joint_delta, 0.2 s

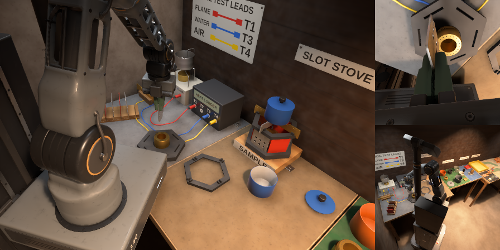R joints -84 16 122 1 42 -10, 97 368 1019, -1 -1 -100, 100 6 -1, 1. Torso joints 580. Base. Camera 341 -294 1485, -17 77 -62, 97 25 4

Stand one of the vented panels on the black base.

R579487560494456500499
